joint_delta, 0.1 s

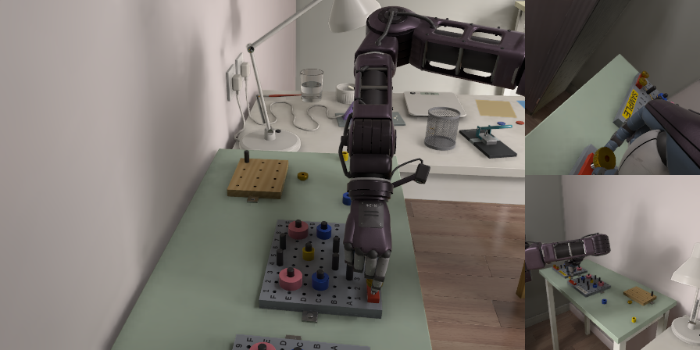R joints 99 25 -114 117 91 -31 -4, 369 69 54, 0 0 -100, -5 100 0, 10, tips 13 24 104, 13 54 105, 5 38 53, -8 35 47, -18 35 43. Torso joints 584. Base. Camera 403 672 538, 18 -87 -47, -98 -19 -3

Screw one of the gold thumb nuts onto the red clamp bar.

R496498498497496502500490t501511497i501489497m500500500r500499501l500500500 B500500500
